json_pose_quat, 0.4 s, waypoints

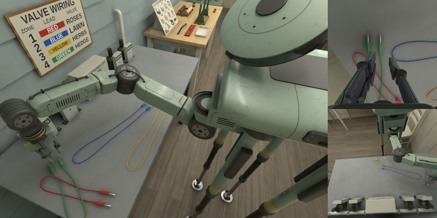R 752 293 116, 8 -5 -100, -47 -88 1, 28. Base. Camera 257 482 726, 20 -66 -72, -95 -32 3
{"arm": {"position": [0.752, 0.293, 0.116], "rotation": [0.015, 0.968, -0.244, 0.048], "gripper": 0.028}, "base": [0.000, 0.000, 0.000]}

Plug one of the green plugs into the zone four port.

{"arm": {"position": [0.759, 0.298, 0.019], "rotation": [0.014, 0.966, -0.254, 0.051]}}
